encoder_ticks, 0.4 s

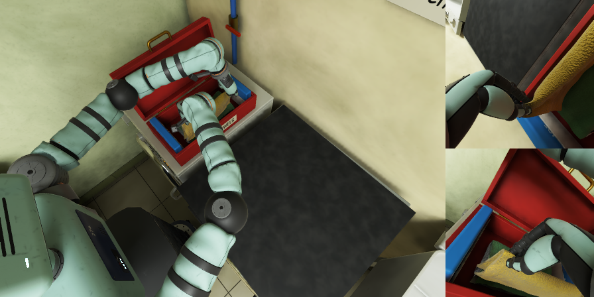R joints 104 9 -79 58 127 -57 5, 478 224 1024, -12 7 -99, 24 97 4, 2, tips 12 26 105, 18 41 105, 5 40 106. L joints 85 40 -51 53 107 -97 -35, 671 215 1024, 28 43 -86, -13 90 41, 1, tips 13 -33 105, 19 -46 106, 4 -47 104. Torso joints 251. Base. Camera 322 -225 1693, 24 37 -90, 75 -66 -7
3235,2154,1148,2707,3493,1405,2102,2,12,26,105,18,41,105,5,40,106,3011,2507,1470,2654,3262,949,1647,1,13,-33,105,19,-46,106,4,-47,104,251,0,0,2048

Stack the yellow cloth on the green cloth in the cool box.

3175,2124,1125,2701,3427,1522,2059,0,14,42,100,17,32,101,4,34,103,2976,2494,1428,2662,3177,983,1664,0,14,-49,99,17,-34,101,4,-44,103,251,0,0,2048
